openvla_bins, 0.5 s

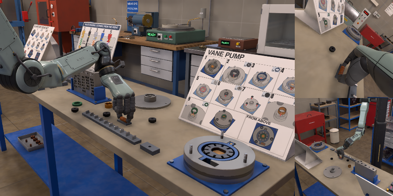R -88 69 1087, 0 95 31, 65 23 -73, 20, tips 20 29 148, 20 83 150, 7 53 89, -14 48 79. Base. Camera 430, 0 -95 -31

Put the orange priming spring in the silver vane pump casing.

132 116 117 128 128 128 9 128 133 127 128 124 127 129 128 124 128 127 124 128 128 128
